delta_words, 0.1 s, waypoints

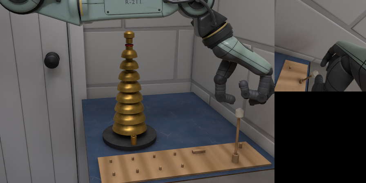R 240 244 624, 0 100 0, 99 0 -17, 15, tips 22 32 128, 23 80 130, 8 52 90, -13 48 80. Base. Camera 400, 0 32 95, 100 0 0

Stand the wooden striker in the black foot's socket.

R down 15 open 1t500500500i500501500m500500500r500500500 B500500500
